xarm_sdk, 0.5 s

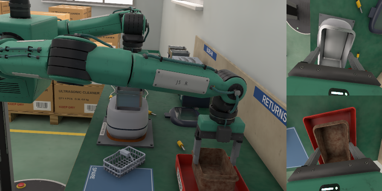R 730 -454 92, -1 2 -100, 100 1 -1, 89. L 484 -133 192, -1 1 -100, 100 1 -1, 89. Base. Camera 514 -1155 504, 2 94 -33, 100 0 7
right.set_servo_cartesian([729.8, -453.6, 92.3, -179.6, -1.1, 90.8])
right.set_gripper_position(687)
left.set_servo_cartesian([484.1, -132.7, 191.7, -179.6, -0.5, 90.7])
left.set_gripper_position(687)
base.move(0.0, 0.0, 0.0)

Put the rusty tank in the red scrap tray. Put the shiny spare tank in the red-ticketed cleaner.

right.set_servo_cartesian([731.3, -454.0, 73.2, -179.8, -1.1, 90.9])
right.set_gripper_position(572)
left.set_servo_cartesian([483.6, -131.9, 193.0, -179.7, -0.5, 90.7])
left.set_gripper_position(571)
